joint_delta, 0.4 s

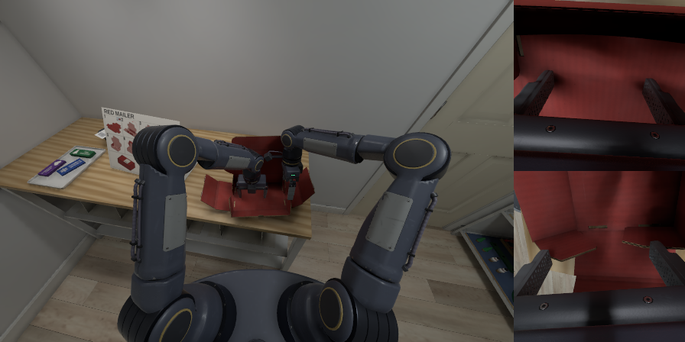R joints 9 44 35 87 -39 79 -52, 468 -128 94, -20 -1 -98, 98 3 -20, 110. L joints -24 51 0 91 -24 49 41, 479 19 15, 1 0 -100, -1 -100 0, 100. Torso joints 457. Base. Head 0 49. Camera 48 0 668, 66 0 -75, 0 -100 0

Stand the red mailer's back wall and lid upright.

R509485503546488468491499 L505514497504497483500501 T498 B500500500
